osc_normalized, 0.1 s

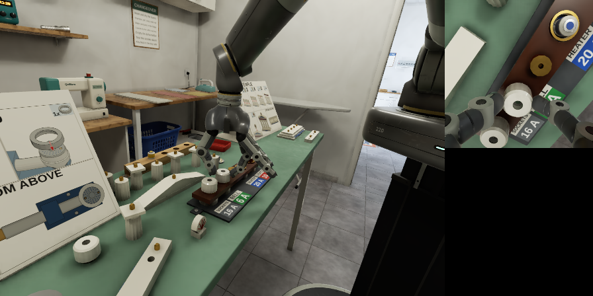R 456 -211 73, 0 0 -100, -94 34 0, 33, tips 0 -30 175, 30 126 156, 0 26 178, -30 126 156. Base. Camera 637 325 340, -29 -89 -34, -96 28 7

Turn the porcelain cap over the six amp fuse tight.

[0.001, 0.003, -0.001, -0.003, -0.002, -0.332, 0.76, 0.000, 0.000, 0.000, 0.000, 0.000, 0.000, 0.000, 0.000, 0.000, 0.000, 0.000, 0.000, 0.000, 0.000, 0.000]
